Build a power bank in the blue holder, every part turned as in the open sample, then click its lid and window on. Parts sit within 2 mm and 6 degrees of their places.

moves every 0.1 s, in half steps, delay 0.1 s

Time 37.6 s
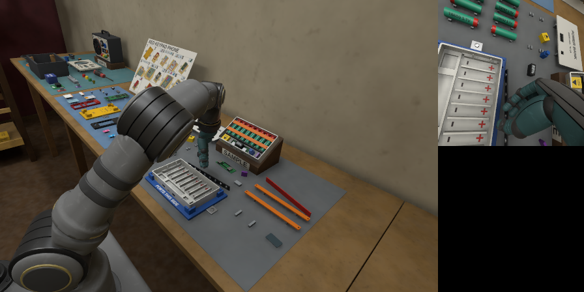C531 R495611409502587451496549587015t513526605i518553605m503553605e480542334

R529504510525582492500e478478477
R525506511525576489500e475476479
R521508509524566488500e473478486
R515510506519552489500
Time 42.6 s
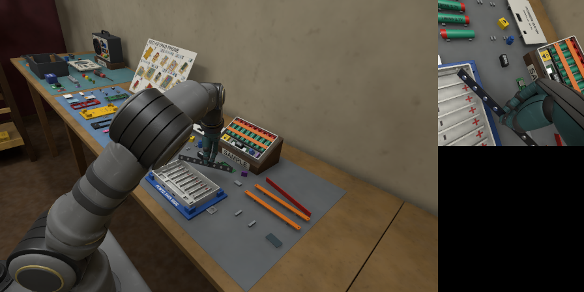C531 R496608410488591461527540587000t513534604i517547606m504547605e480541328

R474492488479414502500
R473496486484414500500
R471496488489412499500
R473498484493412498500
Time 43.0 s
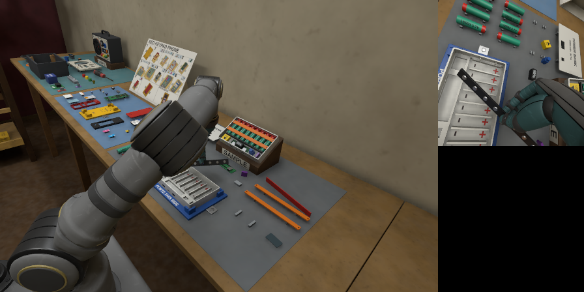C531 R492606407515586451475552582000t513534604i517547606m504547605e486546332

R472500482497412500500
R473502481501412502500
R475502479504412505500
R475502479506414510500
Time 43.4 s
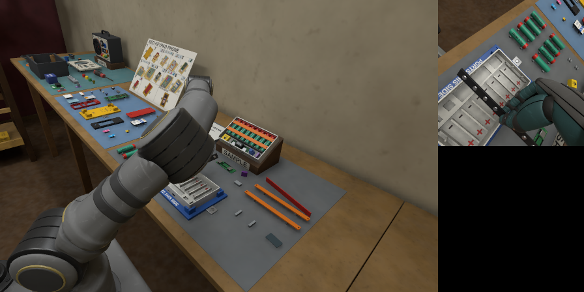C531 R488607404536585462440552561000t513534604i517547606m504547605e488548330

R478504480506414513500
R478504480505416519500
R480506480504416523500t500507498i500494498
R482506481503416529500
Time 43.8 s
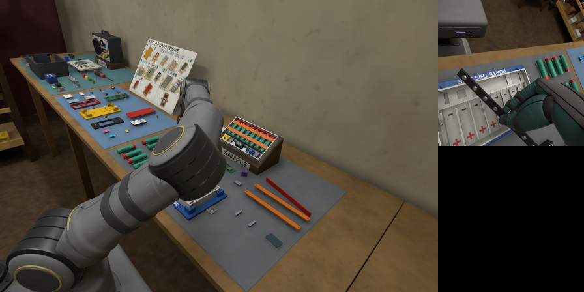C531 R484607402542590487413544523000t513534604i517547606m504547605e492552327

R483508483500418531500
R484508484496420535500
R484510484490420537500e514538538
R486510486485422538500e503526550
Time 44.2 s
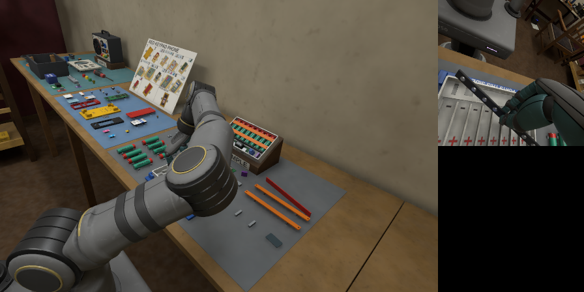C531 R480609399522597505407523470000t512534605i518546606m504547605e498563329

R487512490481426537500e489508559
R488514492479438531500e481498558
R490514495481452524500e481500552
R495510497489470515500e489502533
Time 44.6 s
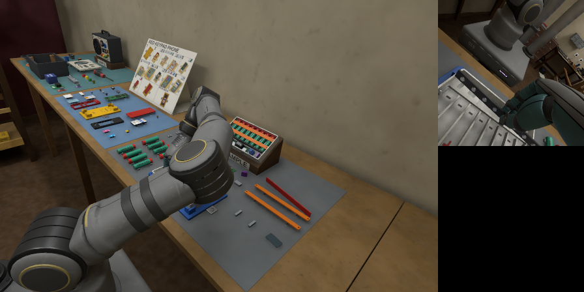C531 R477612397503600499422502437000t512534605i518546606m504547605e497564337

R499504498
hold
hold
hold
R502508499500506500500
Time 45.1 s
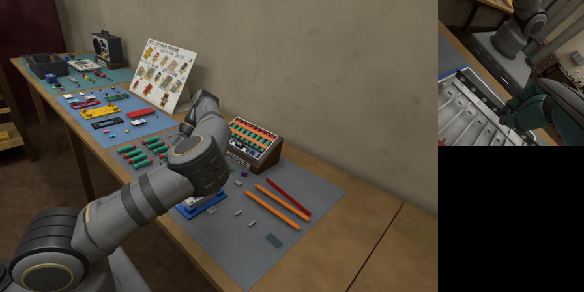C531 R477613397499600496429496430000t512534605i518546606m504547605e495564341

R502516496498510501500
R502522496
R502520499
R500516500
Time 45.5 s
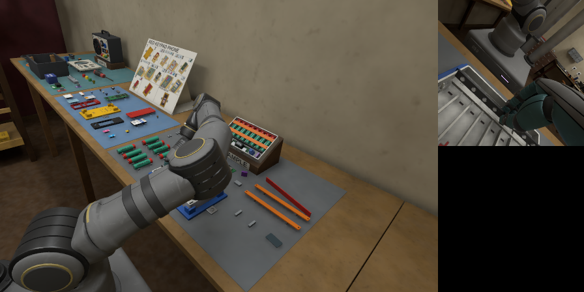C531 R477615396498600495426495433000t512534605i518546606m504547605e496565340

R500512500
R500508500t502508498
R502506499
R501502502
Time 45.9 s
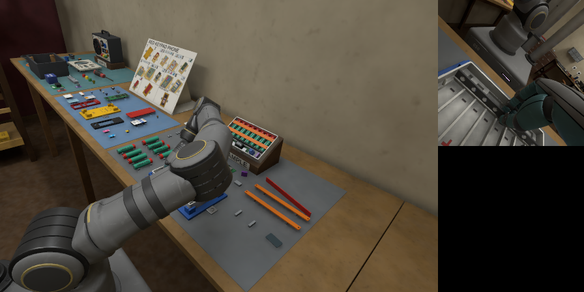C531 R477618396498600495426495433000t513534605i518546606m504547605e497566341

R503500503
R502500506
R502502506
R501502504
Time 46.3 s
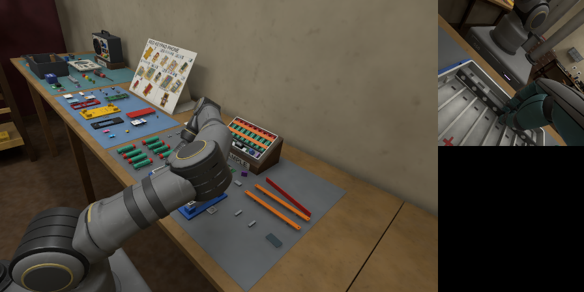C531 R477618397498600495426495433000t513534605i518546606m504547605e496566342

R501504502
R502506499
R500508497
hold
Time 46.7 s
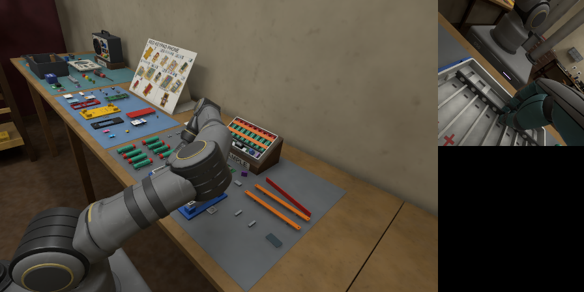C531 R477619397498600495426495433000t513534605i518546606m504547605e497567342

hold
hold
Rt501506498i500496498m500498499
Rt500502499i500499499m500499499
Rt500499500i500501500m500501500
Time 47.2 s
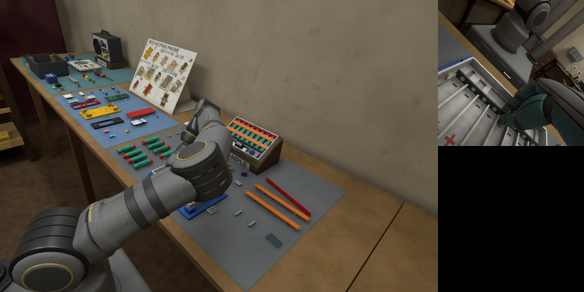C531 R477619397498600495426495433000t513534605i518546605m504547605e497567341

Rt500499500i500501500m500501500
Rt500498500i500502500m500502500
Rt500498500i500503500m500503500
Rt500493500i500505500m500506500
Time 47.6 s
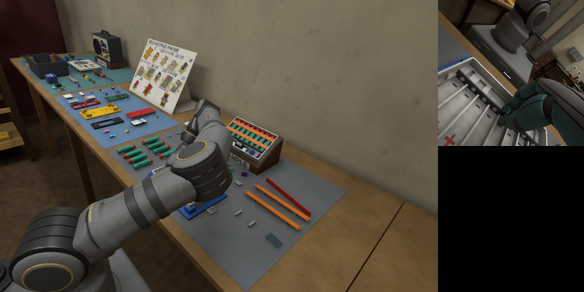C531 R477619397498600495426495433004t513532605i518548605m503549605e497567341

Rm500504500
Rt500496500i500502500m500501500
hold
R502498499
R502496499
R502490499
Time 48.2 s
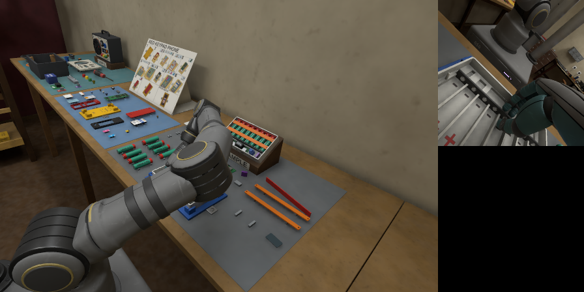C531 R477619397498600495426495433013t513526605i518552605m503552605e497567341

R502484499
R500478500
R500470500
R500466500
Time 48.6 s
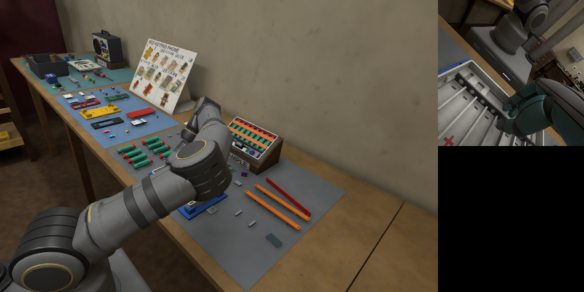C531 R477617397498600495426495433013t513526605i518552605m503552605e496566341

R500474497
hold
hold
hold
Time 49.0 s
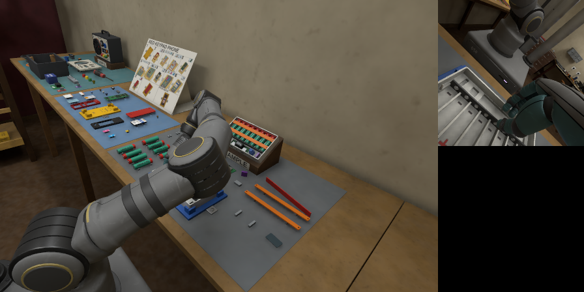C531 R477613397498600495426495433013t513526605i518552605m503552605e496564341

R504490499506514495500
R510478497511530488500
R516468494516550479500
R520464493516564473500
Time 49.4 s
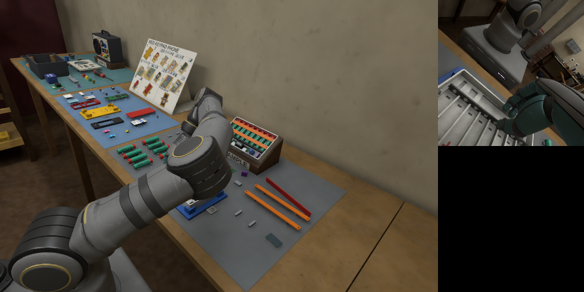C531 R478611397502600499419501442013t513526605i518552605m503552605e496563338

R523464493513574468500
R526464494510580468500
R527464495507582471500
R529464497504584473500
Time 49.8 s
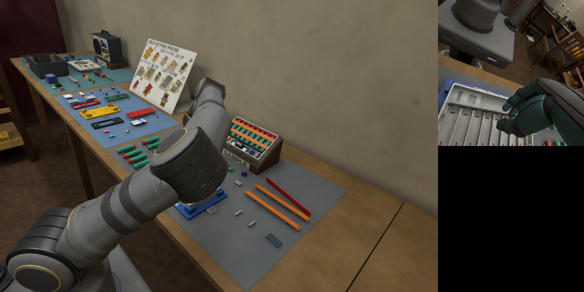C531 R483604396522598502404522484013t513526605i518552605m503552605e493553326

R529464497499584477500
R530466498496586480500
R531466497494586484500
R533466499495588488500
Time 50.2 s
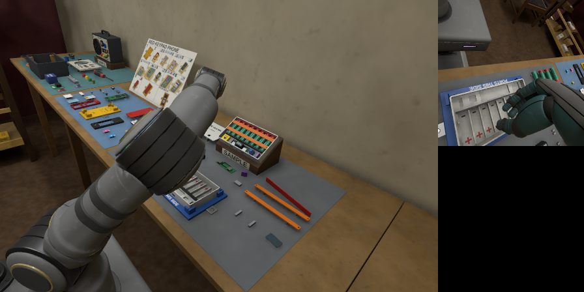C531 R488598395533593486412535533013t513526605i518552605m503552605e485543319

R534466497496588493500e449464496
R537466497499588496500e451468497
R537466497502588499500
R539466496504588502500
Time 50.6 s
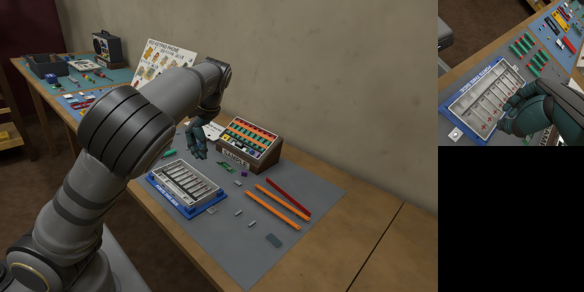C531 R494592394524592468443540572013t513526605i518552605m503552605e476537318

R537466495508586504500
R538466492513586502500
R536468490517586501500
R535468492523586499500
